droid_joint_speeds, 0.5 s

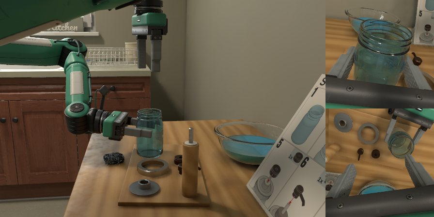R joints 111 31 -92 97 -71 97 -113, 568 -108 272, 0 0 -100, 0 100 0, 82. L joints 87 22 -119 117 159 69 115, 595 -48 86, 87 -49 -12, -49 -87 0, 76. Torso joints 528. Base. Camera 295 -799 343, 40 89 -24, 91 -41 1

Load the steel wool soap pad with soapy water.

[0.01, 0.00, 0.00, -0.01, 0.00, 0.01, 0.00, 0.25, 0.18, 0.21, -0.03, 0.00, -0.31, -0.74, 0.21, 0.40, -0.004, 0.000, 0.000, 0.000]
